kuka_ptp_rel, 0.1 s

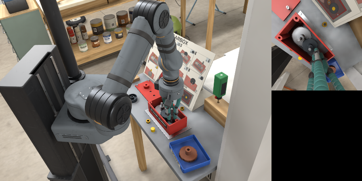R joints 40 -103 47 116 -5 19 -70, 333 198 923, 0 0 -100, 79 62 0, 17. Torso joints 885. Base. Camera 392 -555 1722, -21 74 -64, 98 17 -11

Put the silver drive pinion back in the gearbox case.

PTP_REL {A1 -0.06, A2 0.07, A3 -0.16, A4 0.02, A5 -0.03, A6 0.18, A7 -0.07}
GRIP(32.4)
